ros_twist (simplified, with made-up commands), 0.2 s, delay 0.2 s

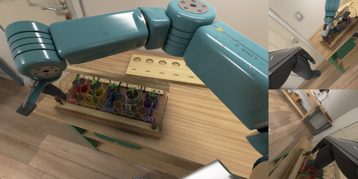R 497 131 103, 14 -11 -98, 65 76 1, 15, tips 15 26 124, 15 68 125, 7 43 74. L 448 382 238, 0 0 -100, -77 64 0, 15, tips 15 -25 124, 15 -68 125, 6 -43 74. Base. Head -20 50. Camera 201 -26 401, 60 -22 -77, -34 -94 0

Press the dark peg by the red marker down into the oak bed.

right_twist: {linear: {x: -0.004, y: 0.005, z: -0.040}, angular: {x: -0.02, y: 0.06, z: 0.00}}
right_gripper: {position: 0.015}
right_thumb: {thumb_x: 0.000, thumb_y: 0.000, thumb_z: 0.000}
right_index: {index_x: 0.000, index_y: 0.000, index_z: 0.000}
right_middle: {middle_x: 0.000, middle_y: 0.000, middle_z: 0.000}
left_twist: {linear: {x: 0.000, y: 0.000, z: 0.000}, angular: {x: 0.00, y: 0.00, z: 0.00}}
left_gripper: {position: 0.016}
left_thumb: {thumb_x: 0.000, thumb_y: 0.000, thumb_z: 0.000}
left_index: {index_x: 0.000, index_y: 0.000, index_z: 0.000}
left_middle: {middle_x: 0.000, middle_y: 0.000, middle_z: 0.000}
cmd_vel: {linear: {x: 0.000, y: 0.000}, angular: {z: 0.00}}
head: {pan: 0.00, tilt: 0.00}
